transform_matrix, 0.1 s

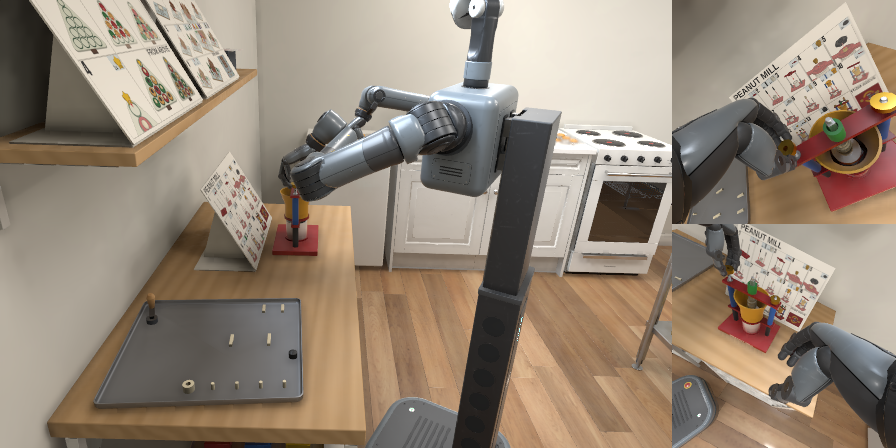R 514 -255 273, -32 13 -94, 83 51 -21, 40, tips 17 18 124, 26 75 125, 6 75 124, -15 75 121. L 560 56 245, 3 -1 -100, -83 -55 -2, 21, tips 17 -26 123, 25 -64 125, 6 -62 124, -14 -43 56. Base. Camera -257 1271 739, 44 -81 -40, -87 -49 3
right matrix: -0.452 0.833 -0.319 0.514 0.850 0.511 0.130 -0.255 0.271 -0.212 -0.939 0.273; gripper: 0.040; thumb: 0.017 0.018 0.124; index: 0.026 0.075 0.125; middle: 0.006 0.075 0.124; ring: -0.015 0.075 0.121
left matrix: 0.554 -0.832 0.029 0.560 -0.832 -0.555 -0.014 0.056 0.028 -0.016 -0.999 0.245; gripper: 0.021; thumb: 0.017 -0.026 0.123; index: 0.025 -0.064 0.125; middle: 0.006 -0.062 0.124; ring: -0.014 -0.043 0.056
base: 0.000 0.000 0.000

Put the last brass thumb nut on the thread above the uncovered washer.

right middle: 0.006 0.074 0.124; ring: -0.015 0.076 0.121
left matrix: 0.555 -0.831 0.031 0.560 -0.832 -0.555 -0.011 0.056 0.026 -0.019 -0.999 0.243; gripper: 0.006; thumb: 0.019 -0.042 0.119; index: 0.024 -0.053 0.121; middle: 0.006 -0.058 0.122; ring: -0.013 -0.043 0.056
base: 0.000 0.000 -0.001
